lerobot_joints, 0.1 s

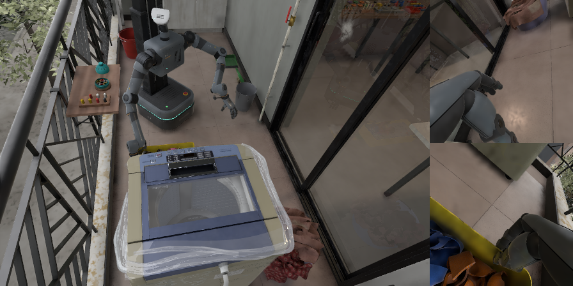R joints -5 39 2 54 37 -32 19, 366 -649 98, -10 9 -99, 77 -63 -14, 0, tips 17 38 124, 24 53 126, 6 54 124, -13 52 121. L joints 53 49 -79 98 26 -57 81, 619 116 316, 0 0 -100, -100 0 0, 96, tips 17 13 122, 29 -106 123, 6 -107 125, -18 -107 121. Torso joints 166. Base. Camera 1362 -1221 1770, -33 54 -77, 79 61 9
{"right_j1.pos": -4.7, "right_j2.pos": 39.0, "right_j3.pos": 1.8, "right_j4.pos": 54.3, "right_j5.pos": 36.8, "right_j6.pos": -31.6, "right_j7.pos": 18.6, "right_grip.pos": 0, "right_thumb_x.pos": 16.5, "right_thumb_y.pos": 37.8, "right_thumb_z.pos": 124.3, "right_index_x.pos": 24.0, "right_index_y.pos": 53.1, "right_index_z.pos": 125.5, "right_middle_x.pos": 5.6, "right_middle_y.pos": 53.9, "right_middle_z.pos": 124.4, "right_ring_x.pos": -13.0, "right_ring_y.pos": 52.1, "right_ring_z.pos": 121.5, "left_j1.pos": 52.5, "left_j2.pos": 49.0, "left_j3.pos": -79.1, "left_j4.pos": 97.6, "left_j5.pos": 26.0, "left_j6.pos": -57.0, "left_j7.pos": 81.0, "left_grip.pos": 100, "left_thumb_x.pos": 16.9, "left_thumb_y.pos": 12.6, "left_thumb_z.pos": 122.0, "left_index_x.pos": 29.1, "left_index_y.pos": -106.0, "left_index_z.pos": 123.5, "left_middle_x.pos": 5.6, "left_middle_y.pos": -106.9, "left_middle_z.pos": 124.6, "left_ring_x.pos": -18.0, "left_ring_y.pos": -107.0, "left_ring_z.pos": 121.0, "t1.pos": 165.7, "forward.pos": 0.0, "left.pos": 0.0, "turn_left.pos": 0.0}

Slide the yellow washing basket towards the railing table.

{"right_j1.pos": -4.5, "right_j2.pos": 38.9, "right_j3.pos": 1.6, "right_j4.pos": 54.1, "right_j5.pos": 36.8, "right_j6.pos": -31.6, "right_j7.pos": 18.6, "right_grip.pos": 1, "right_thumb_x.pos": 16.6, "right_thumb_y.pos": 37.4, "right_thumb_z.pos": 124.0, "right_index_x.pos": 24.0, "right_index_y.pos": 55.1, "right_index_z.pos": 125.5, "right_middle_x.pos": 5.6, "right_middle_y.pos": 55.9, "right_middle_z.pos": 124.4, "right_ring_x.pos": -13.0, "right_ring_y.pos": 54.1, "right_ring_z.pos": 121.5, "left_j1.pos": 52.6, "left_j2.pos": 49.0, "left_j3.pos": -79.1, "left_j4.pos": 97.6, "left_j5.pos": 26.0, "left_j6.pos": -57.0, "left_j7.pos": 81.0, "left_grip.pos": 100, "left_thumb_x.pos": 16.9, "left_thumb_y.pos": 12.6, "left_thumb_z.pos": 122.0, "left_index_x.pos": 29.1, "left_index_y.pos": -106.0, "left_index_z.pos": 123.5, "left_middle_x.pos": 5.6, "left_middle_y.pos": -106.9, "left_middle_z.pos": 124.6, "left_ring_x.pos": -18.0, "left_ring_y.pos": -107.0, "left_ring_z.pos": 121.0, "t1.pos": 165.6, "forward.pos": 0.3, "left.pos": 0.0, "turn_left.pos": 0.0}
